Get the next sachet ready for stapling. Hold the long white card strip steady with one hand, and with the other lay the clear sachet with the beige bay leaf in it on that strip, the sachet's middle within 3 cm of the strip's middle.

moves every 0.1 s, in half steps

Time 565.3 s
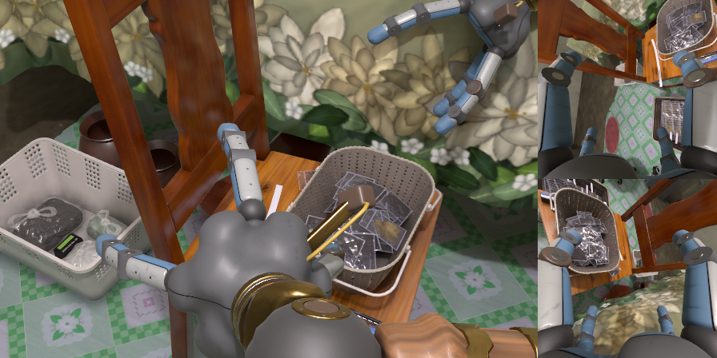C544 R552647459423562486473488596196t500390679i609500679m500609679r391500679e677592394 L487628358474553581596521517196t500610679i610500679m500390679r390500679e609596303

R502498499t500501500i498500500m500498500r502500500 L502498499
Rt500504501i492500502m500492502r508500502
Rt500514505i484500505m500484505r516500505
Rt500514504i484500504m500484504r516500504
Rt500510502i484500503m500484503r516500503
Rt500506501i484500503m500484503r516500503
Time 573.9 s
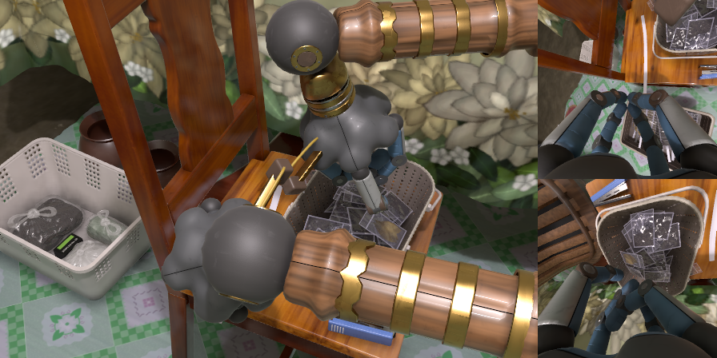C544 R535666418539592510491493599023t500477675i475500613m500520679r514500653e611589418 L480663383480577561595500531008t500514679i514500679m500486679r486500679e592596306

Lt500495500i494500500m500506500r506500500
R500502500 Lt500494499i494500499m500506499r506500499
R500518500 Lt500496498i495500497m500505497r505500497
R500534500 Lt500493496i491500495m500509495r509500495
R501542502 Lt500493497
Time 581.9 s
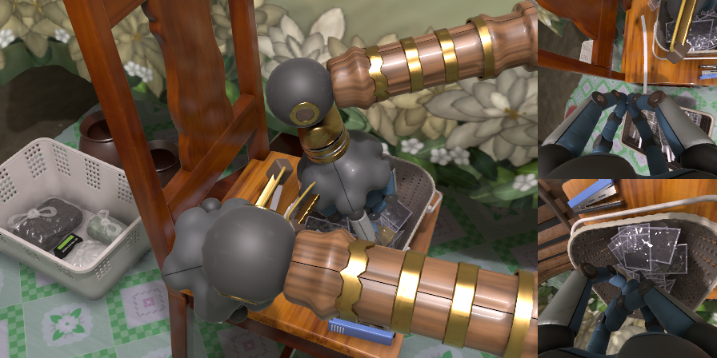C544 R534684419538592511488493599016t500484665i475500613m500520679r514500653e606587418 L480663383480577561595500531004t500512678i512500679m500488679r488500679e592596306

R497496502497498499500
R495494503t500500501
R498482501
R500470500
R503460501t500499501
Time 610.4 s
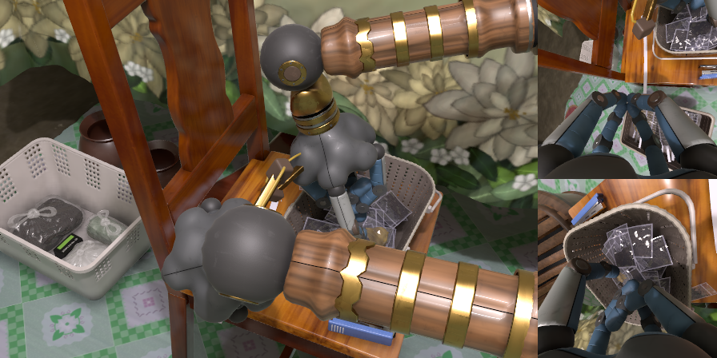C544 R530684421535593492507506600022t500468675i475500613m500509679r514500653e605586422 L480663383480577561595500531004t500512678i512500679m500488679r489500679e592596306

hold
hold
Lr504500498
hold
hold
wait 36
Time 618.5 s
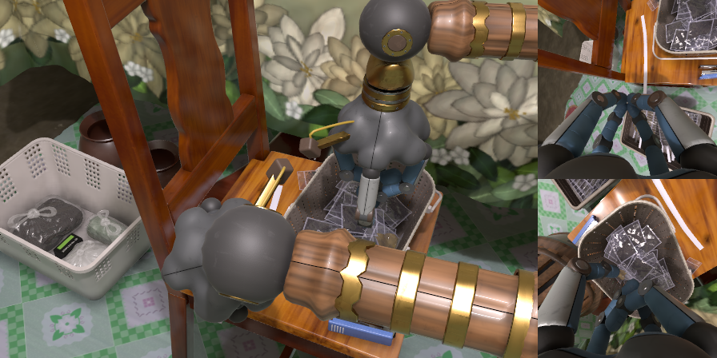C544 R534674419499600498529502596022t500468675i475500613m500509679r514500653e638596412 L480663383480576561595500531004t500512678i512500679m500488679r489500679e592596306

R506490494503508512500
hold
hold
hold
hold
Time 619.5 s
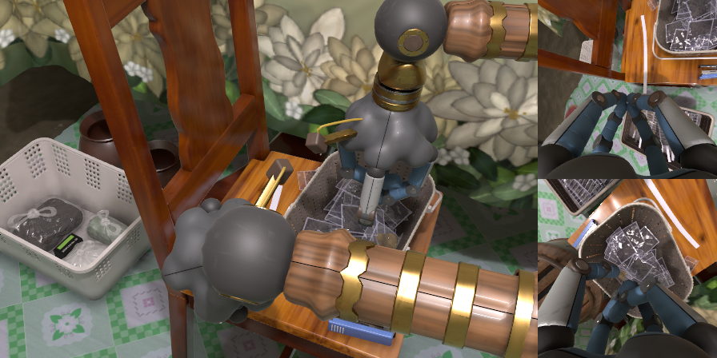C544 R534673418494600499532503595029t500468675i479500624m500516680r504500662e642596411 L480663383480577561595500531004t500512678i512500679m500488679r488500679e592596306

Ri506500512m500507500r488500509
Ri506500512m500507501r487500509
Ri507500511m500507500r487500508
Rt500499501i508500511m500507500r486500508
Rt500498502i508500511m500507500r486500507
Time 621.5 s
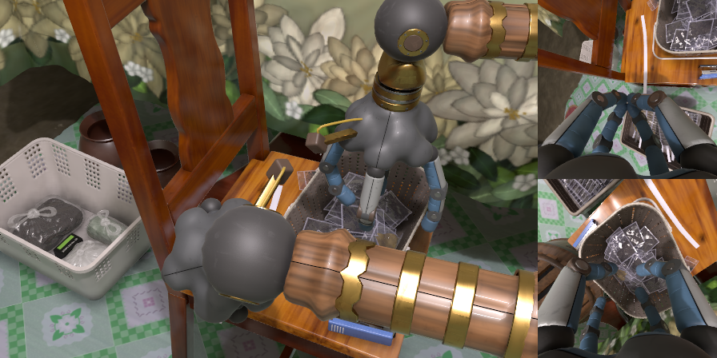C544 R534673418494600499532503595053t500462679i536500678m500535679r416500687e642596411 L480663383480577561595500531004t500512678i512500679m500488679r488500679e592596306

Ri511500502r484500497
Ri511500502r484500496
Rt500510500i511500501r484500495
Rt500512500i511500501r485500495
Rt500517496i511500500r486500494
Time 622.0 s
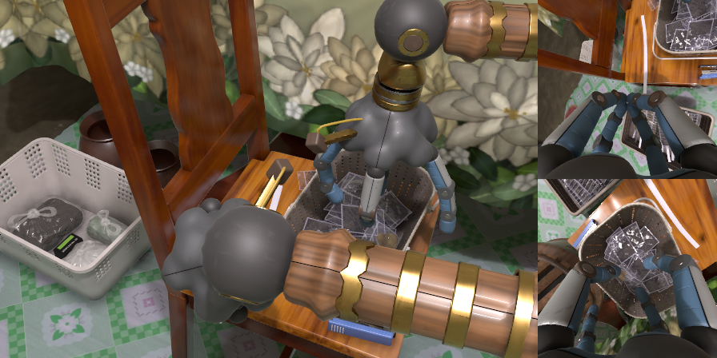C544 R534673418494600499532503595042t500473679i553500680m500535679r392500680e642596411 L480663383480577561595500531004t500512678i512500679m500488679r488500679e592596306

Rt500525485i511500500r487500494
Rt500525484i511500500r488500494
Rt500521486i511500500r488500494
Rt500516489i511500499r489500493
Rt500515489i510500499r490500494
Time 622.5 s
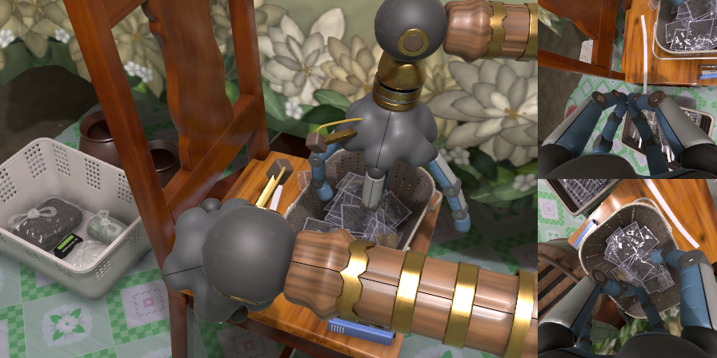C544 R534673418494600499532503595007t500508658i570500680m500535679r373500670e642596411 L480663383480577561595500531004t500512678i512500679m500488679r488500679e592596306

Rt500514489r491500494
Rt500515482r490500493
Rt500515479r492500494
Rt500513480r494500495
Rt500509485
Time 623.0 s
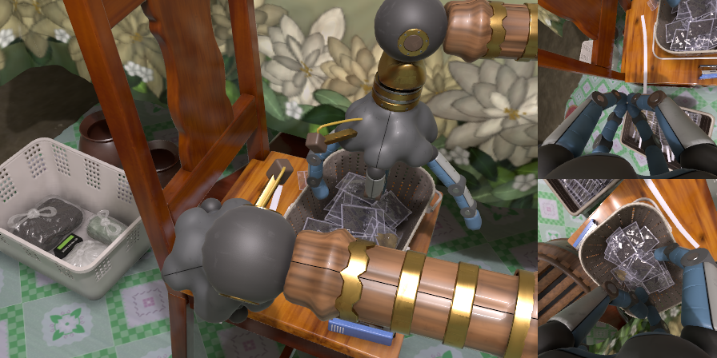C544 R534673418494600499532503595000t500531629i574500679m500535679r361500662e642596411 L480663383480577561595500531004t500512678i512500679m500488679r488500679e592596306

R503500498t500504490r498500498
R510508494503502505500t500502494
R519518489504504511500t500500497
R525524488503506517500t500500498
R527524487504508519500
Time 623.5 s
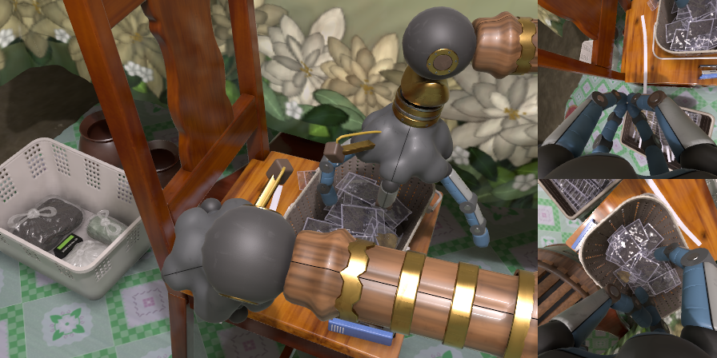C544 R538677416485599502535504593000t500534621i574500679m500535679r360500660e650596408 L480663383480576561595500531004t500512678i512500679m500488679r488500679e592596306

R524522486504508519500
R521520488502506515500
R517516490502504511500
R512512493502502508500
hold
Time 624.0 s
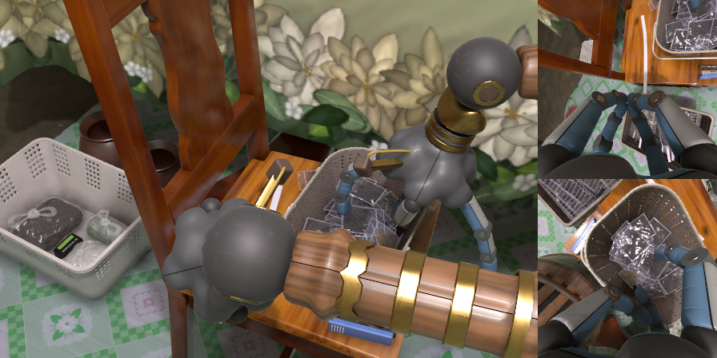C544 R542682413475597505539506592000t500534621i574500679m500535679r360500660e662595404 L480663383480577561595500531004t500512678i512500679m500488679r488500679e592596306

R504500500
hold
hold
Rm500493501
hold
Rm500493501
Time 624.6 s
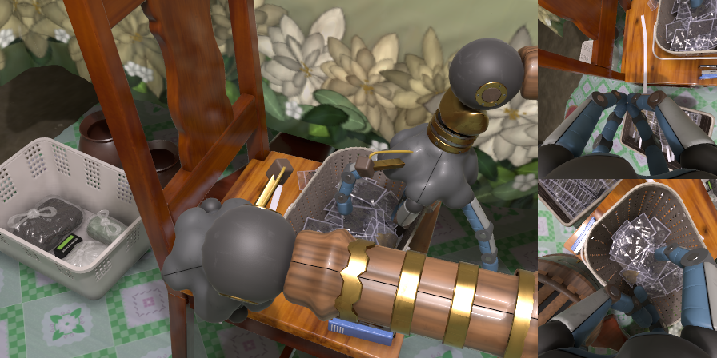C544 R542682413475597505539506592000t500534621i574500679m500530680r360500660e663595403 L480663383480577561595500531004t500512678i512500679m500488679r488500679e592596306

Rm500493500
Rm500493500
Rm500493500
Rm500493500
Rm500493500
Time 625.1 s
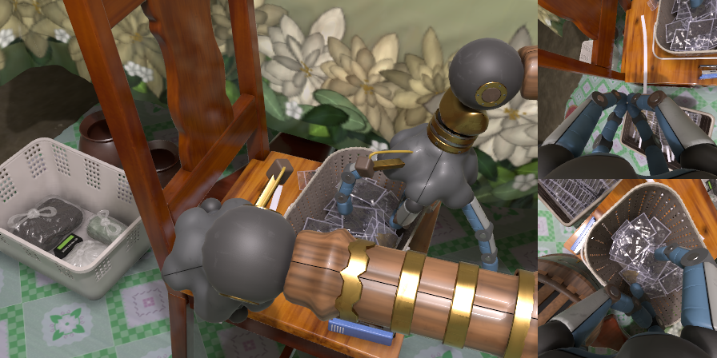C544 R542682413475597505539506592000t500534621i574500679m500521680r360500660e662595403 L480663383480577561595500531004t500512678i512500679m500488679r488500679e592596306

Rm500493500
Rm500492498
Rm500490496
Rm500490496
Rt500496510m500507501
Rt500488527m500507501
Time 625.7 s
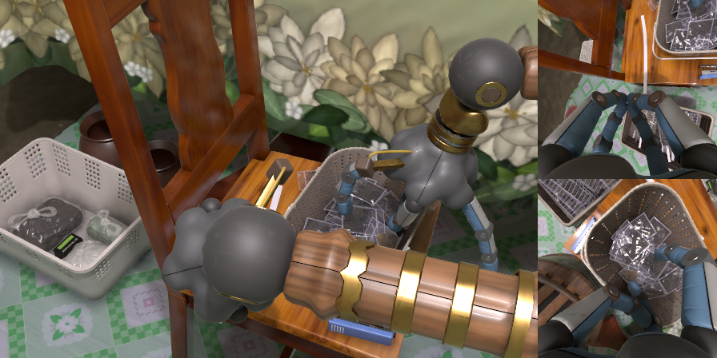C544 R542682413475597505539506592000t500533622i574500679m500517681r360500660e662595403 L480663383480577561595500531004t500512678i512500679m500488679r488500679e592596306

Rt500487527m500507501
Rt500490512m500507500
Rt500490507m500507500
Rt500490507m500507500
Rt500489508m500507500
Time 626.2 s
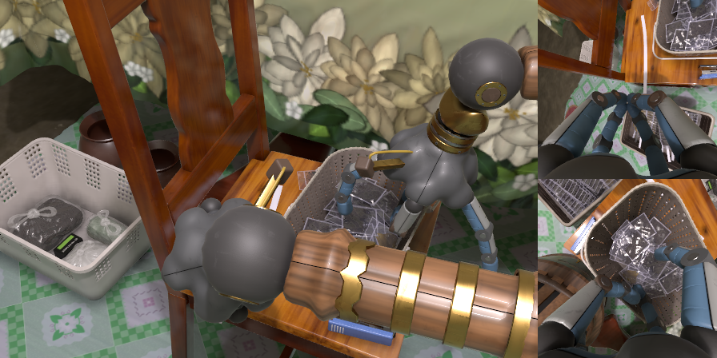C544 R542682413475597505539506592000t500514651i574500679m500528681r360500660e662595403 L480663383480577561595500531004t500512678i512500679m500488679r488500679e592596306

Rt500489508m500507500
Rt500488507m500507499
Rt500488507m500504499
Rt500488507m500501498
Rt500487507
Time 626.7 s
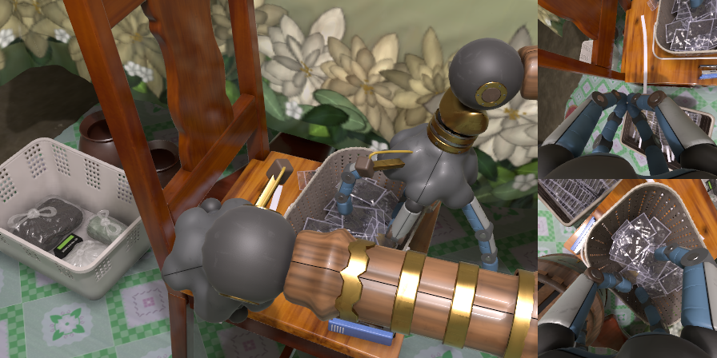C544 R542682413475597505539506592021t500495663i574500679m500535680r360500660e662595403 L480663383480577561595500531004t500512678i512500679m500488679r488500679e592596306

Rt500487506
Rt500488505i486500500
Rt500492505i488500501
Rt500494505i489500501
Rt500495505i490500500
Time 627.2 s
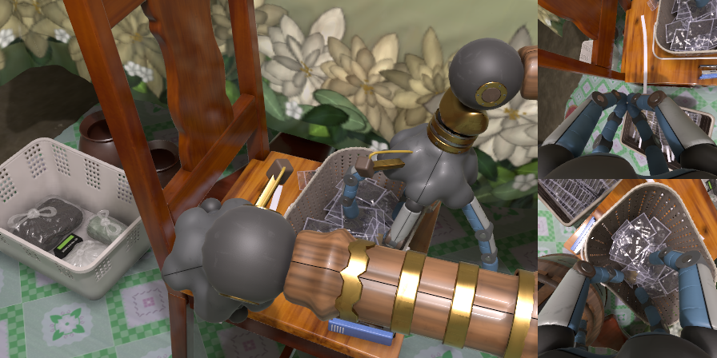C544 R542682413475597505539506592038t500478672i563500680m500535679r360500660e662595403 L480663383480577561595500531004t500512678i512500679m500488679r488500679e592596306

Rt500495505i489500500
Rt500494505i489500500
Ri489500499
Ri489500499
hold
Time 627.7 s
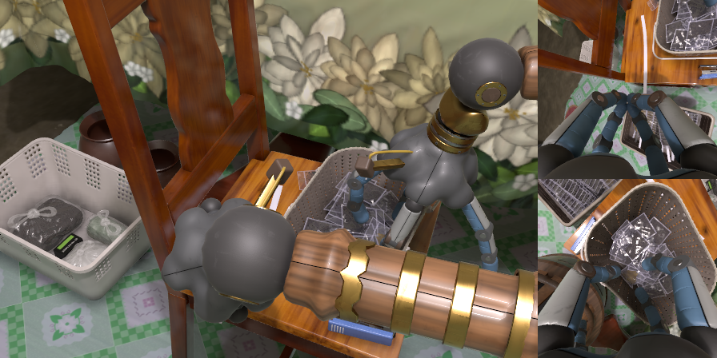C544 R542682413475597505539506592045t500470679i547500679m500535679r360500660e662595403 L480663383480577561595500531004t500512678i512500679m500488679r488500679e592596306

hold
hold
hold
hold
Rt500509501m500493501
hold
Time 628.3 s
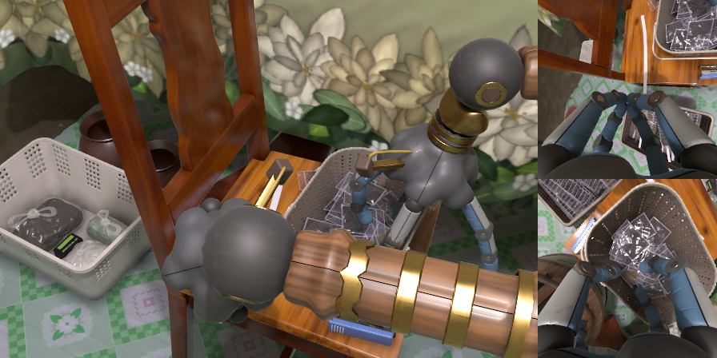C544 R542682413475597505539506592042t500472680i542500679m500534679r360500660e662595403 L480663383480577561595500531004t500512678i512500679m500488679r488500679e592596306

Rt500509501m500493501
Rt500511499m500493500
Rm500493500
Rm500493500
Rm500493500
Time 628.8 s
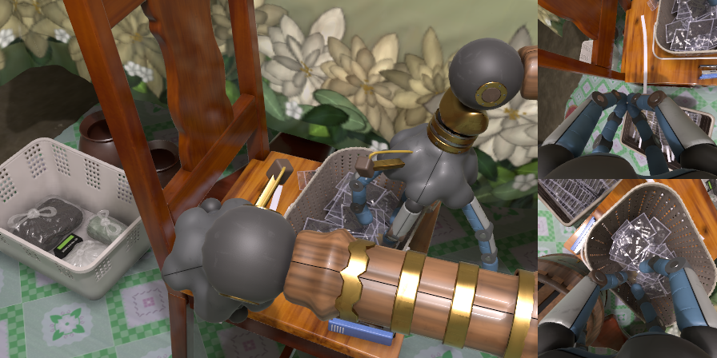C544 R542682413475597505539506592016t500488679i542500679m500523680r360500660e662595403 L480663383480577561595500531004t500512678i512500679m500488679r488500679e592596306

Rm500493500
Rm500493499
Rm500493498
hold
Rm500498499
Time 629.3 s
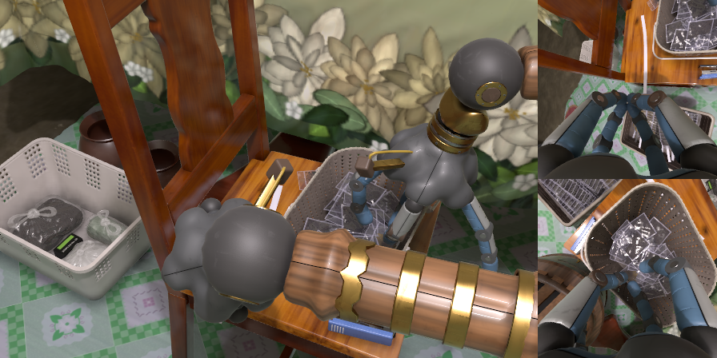C544 R542682413475597505539506592006t500488679i542500679m500513679r360500660e662595403 L480663383480577561595500531004t500512678i512500679m500488679r488500679e592596306

R500500500502502499500
R495502503501506490500
R491504505501510481500
R488506507503510477500
R490506506504510479500
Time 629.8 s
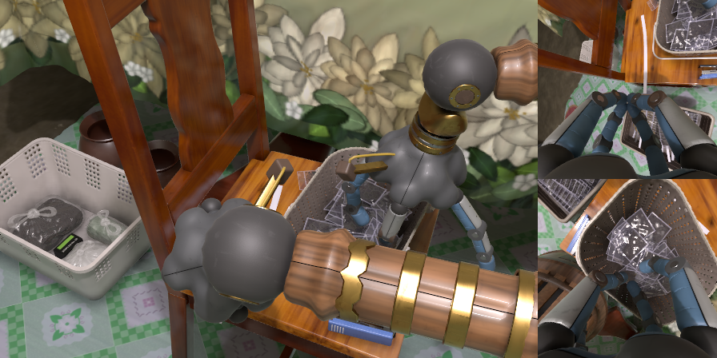C544 R541683414486599507545499590005t500488679i542500679m500512679r360500660e653596406 L480663383480577561595500531004t500512678i512500679m500488679r488500679e592596306

R493506504502506487500
R497510502
R498512501
R497510502500500500500
R498506501
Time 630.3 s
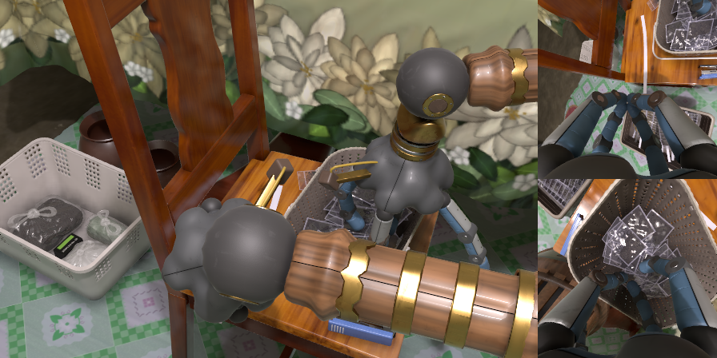C544 R540686415493599509547496588005t500488679i542500679m500512679r360500660e647596409 L480663383480577561595500531004t500512678i512500679m500488679r488500679e592596306

hold
hold
hold
hold
hold
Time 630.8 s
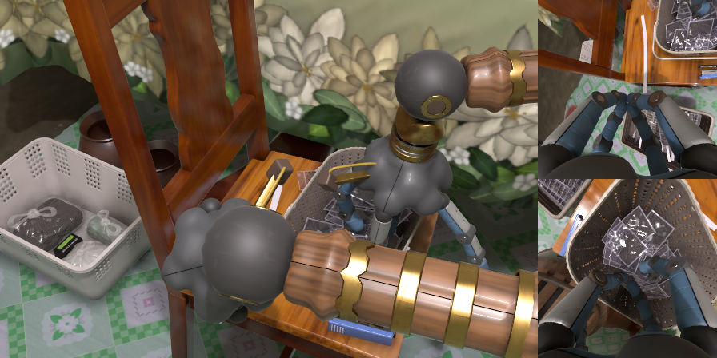C544 R539686415493599509547496588005t500488679i542500679m500512679r360500660e647596409 L480663383480577561595500531004t500512678i512500679m500488679r488500679e592596306

hold
R506502499
R510502497
R510502497
R508500498497500499500
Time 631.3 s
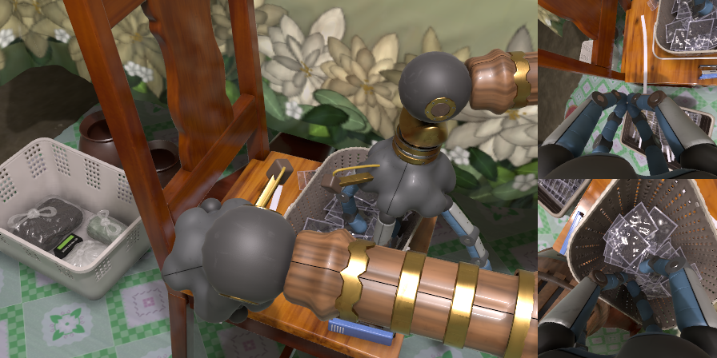C544 R541687414493599509547496588005t500488679i542500679m500512679r360500660e648596408 L480663383480577561595500531004t500512678i512500679m500488679r488500679e592596306

R503496498496500493500
R500494500492500486500
R498492501490500483500
R499492503489502481500
R498490501489502481500
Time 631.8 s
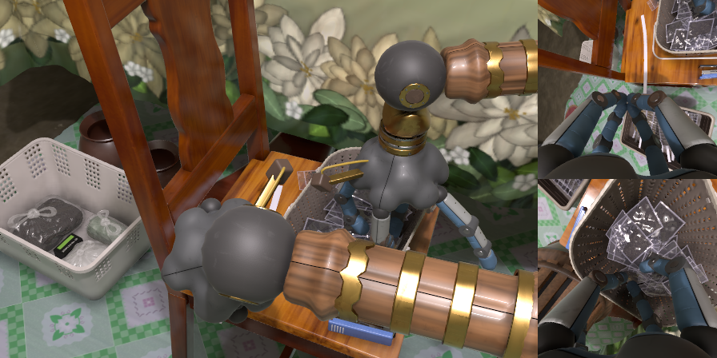C544 R541686414505600501547496588005t500488679i542500679m500512679r360500660e640596411 L480663383480577561595500531004t500512678i512500679m500488679r488500679e592596306

R498490501492500482500
R500492500492500482500
R500492500490502483500
R498492501490502483500
R498492501490500483500
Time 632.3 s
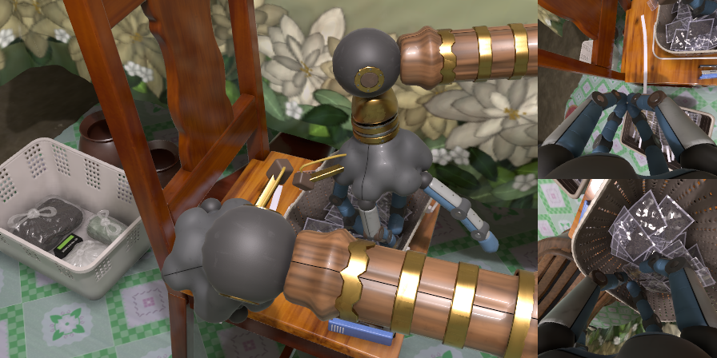C544 R541684414522597493547496588005t500488679i542500679m500512679r360500660e628594416 L480663383480577561595500531004t500512678i512500679m500488679r488500679e592596306

R500492500490500483500
R501492502491500484500
R501494502494500490500
hold
hold
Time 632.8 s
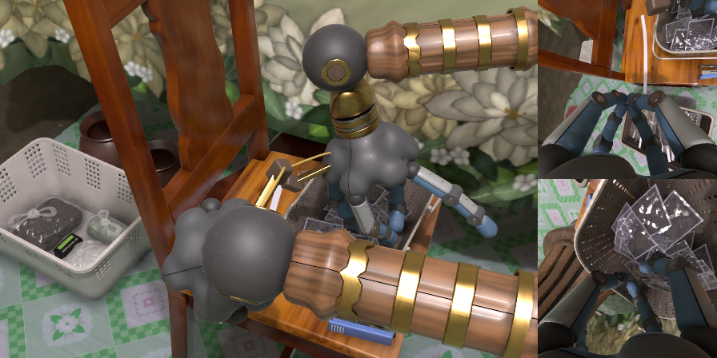C544 R542682414533593487547496588005t500488679i542500679m500512679r360500660e620592418 L480663383480577561595500531004t500512678i512500679m500488679r488500679e592596306

hold
hold
hold
hold
Lm500504498
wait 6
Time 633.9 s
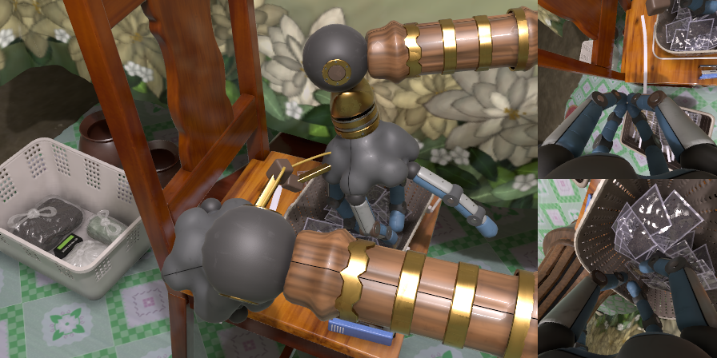C544 R542682414533594487547496588005t500488679i542500679m500512679r360500660e620592418 L480663383480577561595500531004t500512678i512500679m500488679r488500679e592596306

hold
hold
hold
hold
hold
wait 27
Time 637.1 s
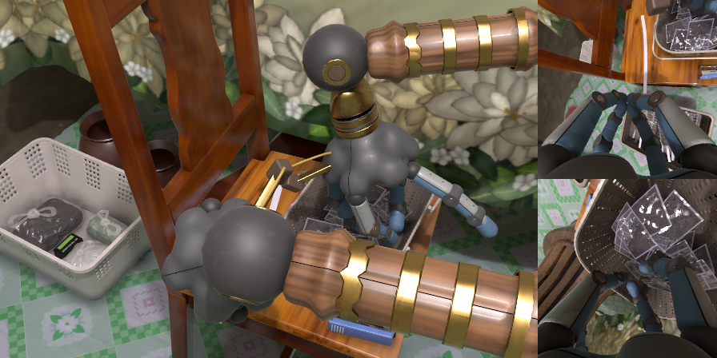C544 R542682414533594487547496588005t500488679i542500679m500512679r360500660e620592418 L480663383480577561595500531004t500512678i512500679m500488679r488500679e592596306

hold
hold
hold
hold
hold
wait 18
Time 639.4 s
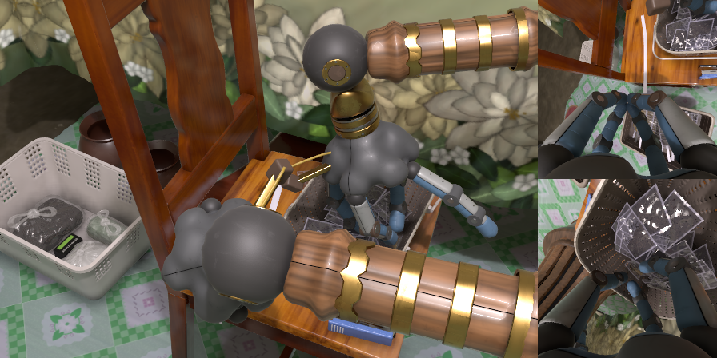C544 R542682414533594487547496588005t500488679i542500679m500512679r360500660e620592418 L480663383480577561595500531004t500512678i512500679m500488679r488500679e592596306

hold
hold
hold
hold
hold
hold
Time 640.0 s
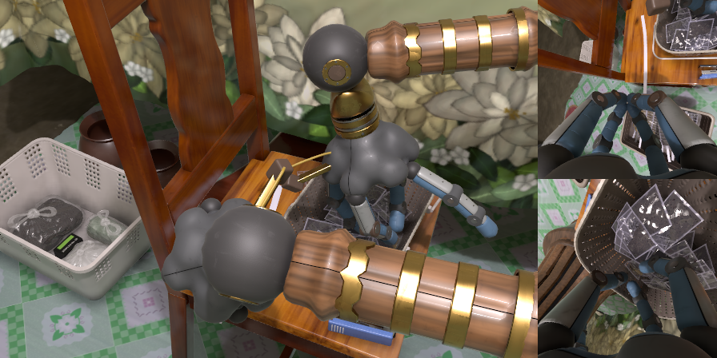C544 R542682414533594487547496588005t500488679i542500679m500512679r360500660e620592418 L480663383480577561595500531004t500512678i512500679m500488679r488500679e592596306

hold
hold
hold
hold
hold
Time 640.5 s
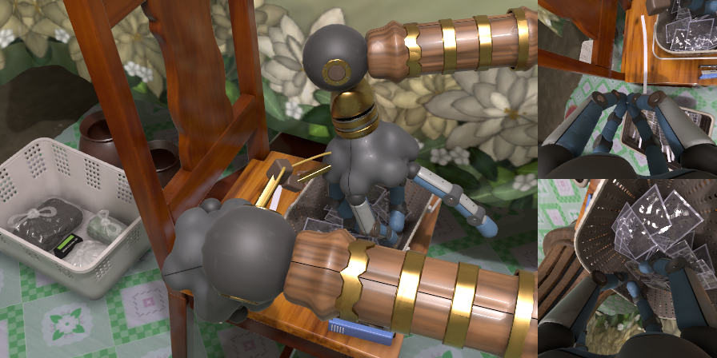C544 R542682414533594487547496588005t500488679i542500679m500512679r360500660e620592418 L480663383480577561595500531004t500512678i512500679m500488679r488500679e592596306

hold
hold
hold
hold
hold
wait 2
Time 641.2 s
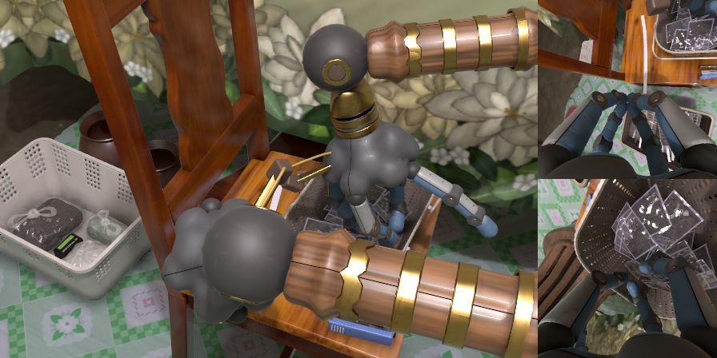C544 R542682414533594487547496588005t500488679i542500679m500512679r360500660e620592418 L480663383480577561595500531004t500512678i512500679m500488679r488500679e592596306

hold
hold
hold
hold
hold
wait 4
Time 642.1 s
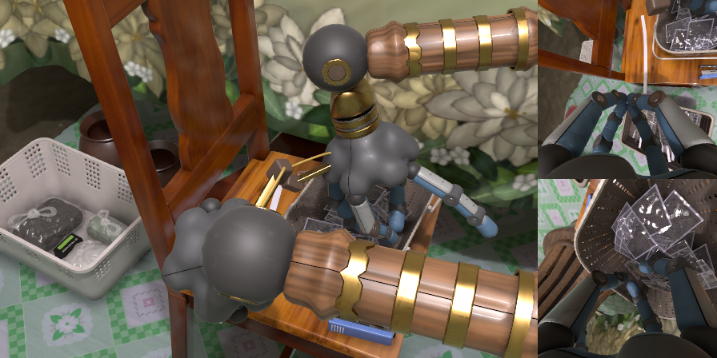C544 R542682414533594487547496588005t500488679i542500679m500512679r360500660e620592418 L480663383480577561595500531004t500512678i512500679m500488679r488500679e592596306

hold
hold
hold
hold
hold
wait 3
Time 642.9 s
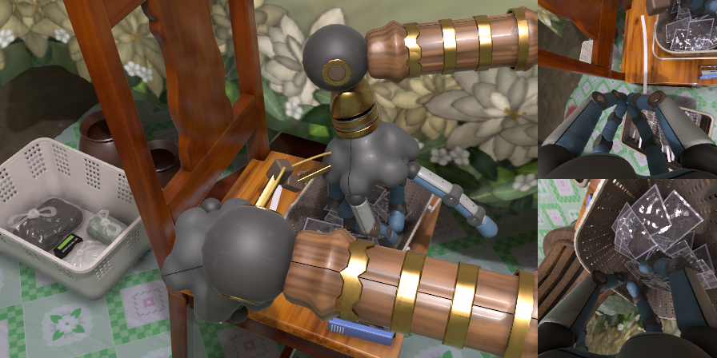C544 R542682414533594487547496588005t500488679i542500679m500512679r360500660e620592418 L480663383480577561595500531004t500512678i512500679m500488679r488500679e592596306

hold
hold
hold
hold
hold
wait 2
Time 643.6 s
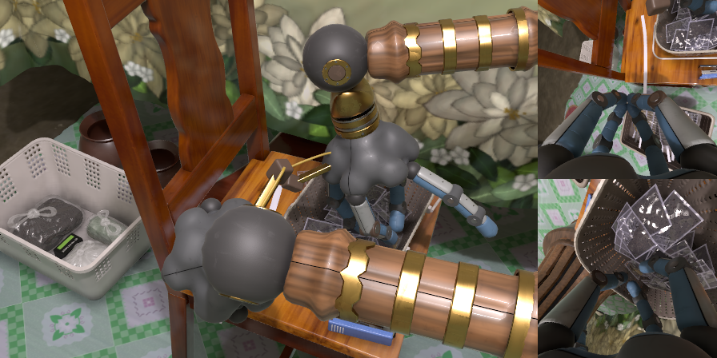C544 R542682414533594487547496588005t500488679i542500679m500512679r360500660e620592418 L480663383480577561595500531004t500512678i512500679m500488679r488500679e592596306

hold
hold
hold
hold
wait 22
R503500498
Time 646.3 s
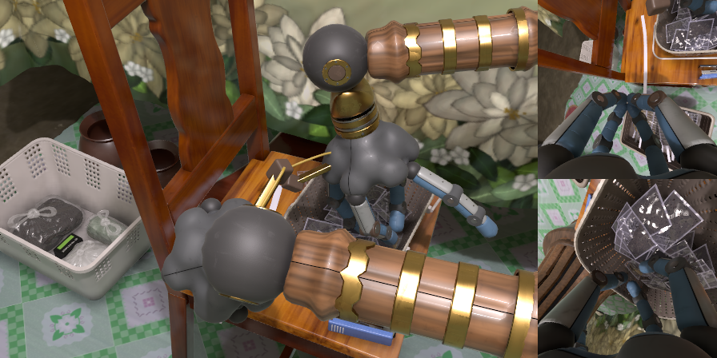C544 R542682414533594487547496588005t500488679i542500679m500512679r360500660e620592418 L480663383480577561595500531004t500512678i512500679m500488679r488500679e592596306

R505500497
R508500498
R508500498
R508500498
R506498499
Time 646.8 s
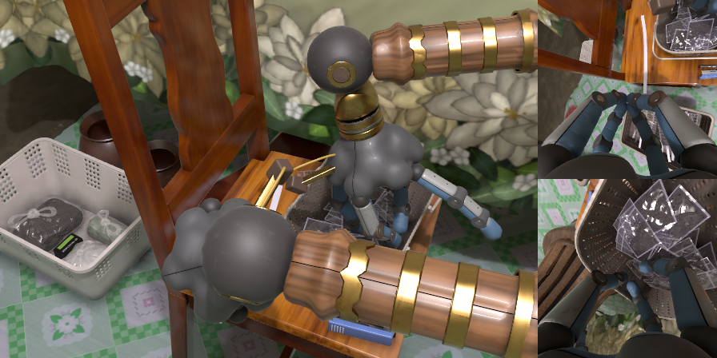C544 R543682413533594487547496588005t500488679i542500679m500512679r360500660e621592418 L480663383480577561595500531004t500512678i512500679m500488679r488500679e592596306

R503498498
hold
hold
hold
hold
Ri493500501
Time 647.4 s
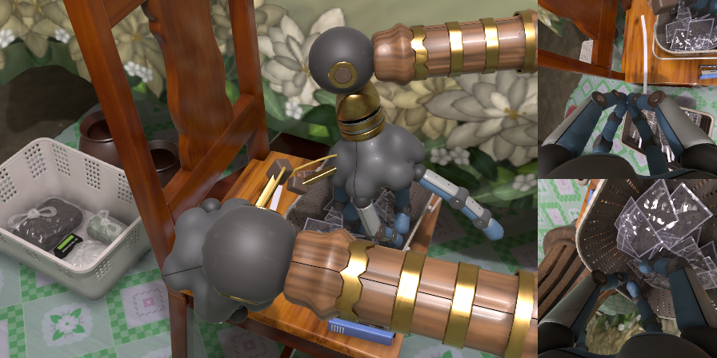C544 R543682413533594487547496588005t500488679i542500679m500512679r360500660e622592418 L480663383480577561595500531004t500512678i512500679m500488679r488500679e592596306

hold
Ri492500500
Ri495500499
hold
hold
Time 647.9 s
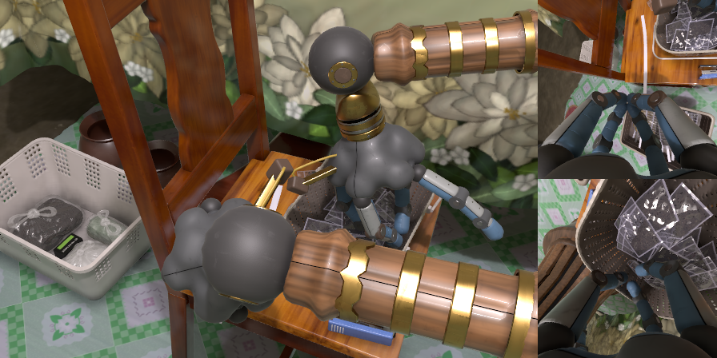C544 R543682413533594487547496588005t500488679i533500679m500512679r360500660e622592418 L480663383480577561595500531004t500512678i512500679m500488679r488500679e592596306

Ri499500500
hold
hold
hold
hold
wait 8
